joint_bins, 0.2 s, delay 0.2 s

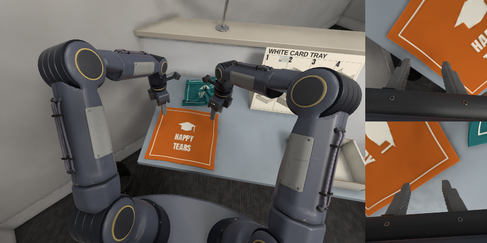R joints -14 53 7 74 -26 65 -27, 544 -50 91, -5 1 -100, 86 -50 -5, 50. L joints -2 42 1 83 -22 61 -38, 533 201 91, -5 -2 -100, -80 -59 5, 51. Torso joints 490. Base. Camera 46 14 694, 58 11 -81, 18 -98 0

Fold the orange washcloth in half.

131 137 131 116 124 132 106 110 133 138 133 114 123 133 102 110 128 128 128 128
